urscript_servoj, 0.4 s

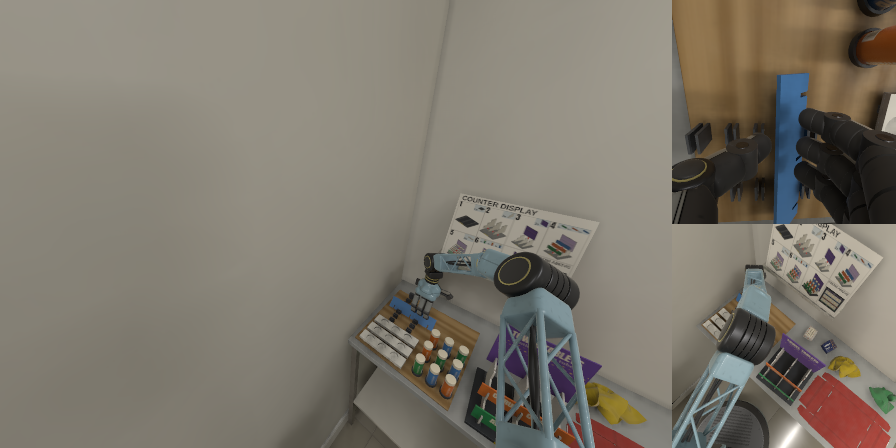R joints 25 65 34 71 -34 58 -132, 868 -82 77, -6 4 -100, -82 57 8, 24, tips 0 -25 176, 30 23 178, 0 22 178, -30 22 178. Torso joints 593. Base. Camera 30 217 953, 88 14 -46, 16 -99 0
servoj([0.4291, 1.1365, 0.5888, 1.2356, -0.5947, 1.0094, -2.3018])
rq_move(215)
set_thumb([0.000, -0.025, 0.176])
set_index([0.030, 0.023, 0.178])
set_middle([0.000, 0.022, 0.178])
set_ring([-0.030, 0.022, 0.178])
set_torso([0.593])
set_base([0.000, 0.000, 0.0000])

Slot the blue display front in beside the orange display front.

servoj([0.4241, 1.1599, 0.5793, 1.2313, -0.6017, 0.9892, -2.2999])
rq_move(214)
set_middle([0.000, 0.023, 0.178])
set_ring([-0.030, 0.023, 0.178])
set_base([0.000, 0.000, -0.0001])
